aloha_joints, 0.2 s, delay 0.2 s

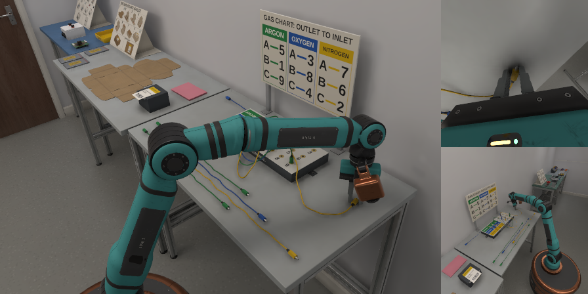R joints 21 21 81 -10 85 122, 776 -312 895, -16 -12 -98, 63 -78 0, 21. Base. Camera 20 -823 1717, 41 71 -57, 83 -55 -8
[0.363, 0.360, 1.406, -0.171, 1.477, 2.125, 0.19, 0.000, 0.000, 0.000]

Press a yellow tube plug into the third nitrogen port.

[0.257, 0.476, 1.323, -0.582, 1.787, 2.211, 0.19, 0.000, 0.000, 0.000]
